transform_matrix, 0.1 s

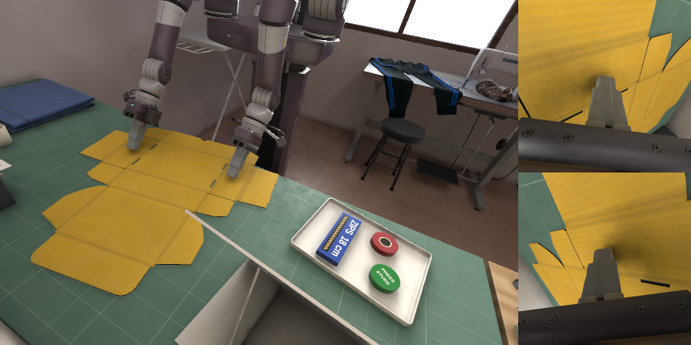R 554 -162 784, 61 3 -79, -79 0 -61, 0. L 496 141 781, 60 -6 -80, 80 -1 60, 0. Base. Camera 993 407 1233, -74 -28 -62, -44 89 12
right matrix: 0.018 -0.794 0.607 0.554 -0.999 0.002 0.032 -0.162 -0.027 -0.607 -0.794 0.784; gripper: 0.000
left matrix: 0.046 0.800 0.598 0.496 0.998 -0.010 -0.064 0.141 -0.045 0.599 -0.799 0.781; gripper: 0.000
base: 0.000 0.000 0.000

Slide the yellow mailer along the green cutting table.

right matrix: 0.018 -0.794 0.608 0.553 -0.999 0.002 0.032 -0.163 -0.026 -0.608 -0.794 0.782
left matrix: 0.046 0.800 0.598 0.495 0.998 -0.009 -0.064 0.141 -0.045 0.600 -0.799 0.778
